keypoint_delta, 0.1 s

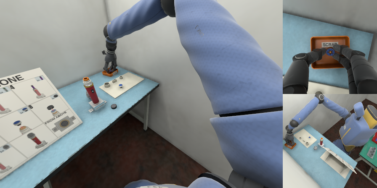R -294 403 815, -29 94 17, 51 0 86, 18, tips 0 -22 177, 15 18 178, -15 19 178. Base. Camera 1195, 0 65 76, 100 0 0

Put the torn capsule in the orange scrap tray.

R500498500497501496501501504t500497500i500503500m500503500 B500500500
